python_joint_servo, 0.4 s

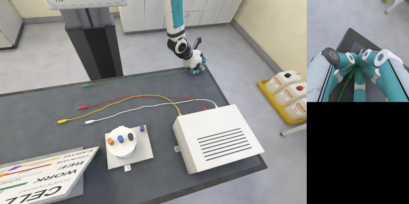R joints -53 64 98 -52 -33 128, 361 577 870, 0 72 -70, 95 -22 -23, 10, tips 0 -12 145, 10 -4 144, 7 10 144, -6 14 146, -13 -8 146. Torso joints 835. Base. Camera 853 133 1444, -48 18 -86, 25 97 6
arm.servo_j([-0.921, 1.123, 1.709, -0.912, -0.581, 2.232])
arm.gripper.move(0.010)
arm.move_thumb(0.000, -0.012, 0.145)
arm.move_index(0.010, -0.004, 0.144)
arm.move_middle(0.007, 0.010, 0.144)
arm.move_ring(-0.006, 0.014, 0.146)
arm.move_little(-0.013, -0.008, 0.146)
torso.move(0.835)
base.move(0.000, 0.000, 0.000)

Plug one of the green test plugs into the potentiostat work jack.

arm.servo_j([-0.921, 1.097, 1.728, -0.921, -0.576, 2.243])
arm.gripper.move(0.014)
arm.move_thumb(0.000, -0.015, 0.146)
arm.move_index(0.014, -0.005, 0.147)
arm.move_middle(0.009, 0.012, 0.146)
arm.move_ring(-0.009, 0.012, 0.147)
arm.move_little(-0.014, -0.004, 0.147)
